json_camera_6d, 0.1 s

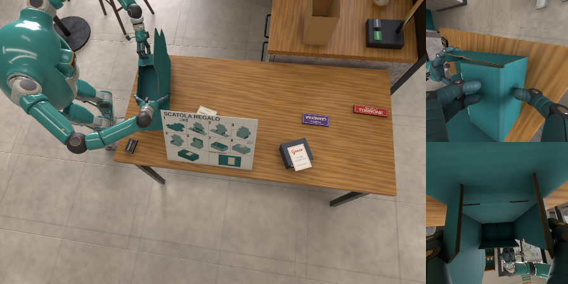R -318 -247 1513, 2 -62 78, -100 5 6, 126, tips 0 -90 135, 12 86 138, -12 91 135. L -360 -458 1561, 15 86 49, 9 -51 86, 48, tips 0 33 130, 12 -32 129, -12 -32 130. Base. Camera 1364, -8 -33 -94
{"right": {"position": [-0.318, -0.247, 1.513], "rotation": [0.075, 0.782, 0.619, -0.997, 0.049, 0.058], "gripper": 0.126, "thumb": [0.000, -0.090, 0.135], "index": [0.012, 0.086, 0.138], "middle": [-0.012, 0.091, 0.135]}, "left": {"position": [-0.360, -0.458, 1.561], "rotation": [-0.985, 0.084, 0.152, 0.089, -0.507, 0.857], "gripper": 0.048, "thumb": [0.000, 0.033, 0.130], "index": [0.012, -0.032, 0.129], "middle": [-0.012, -0.032, 0.130]}, "base": [0.000, 0.000, 0.000]}

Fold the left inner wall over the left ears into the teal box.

{"right": {"position": [-0.319, -0.249, 1.514], "rotation": [0.075, 0.782, 0.619, -0.997, 0.048, 0.060], "gripper": 0.126, "thumb": [0.000, -0.089, 0.136], "index": [0.012, 0.084, 0.140], "middle": [-0.012, 0.090, 0.136]}, "left": {"position": [-0.362, -0.452, 1.567], "rotation": [-0.978, 0.084, 0.189, 0.092, -0.641, 0.762], "gripper": 0.049, "thumb": [0.000, 0.033, 0.130], "index": [0.012, -0.034, 0.132], "middle": [-0.012, -0.033, 0.130]}, "base": [0.000, 0.000, 0.000]}
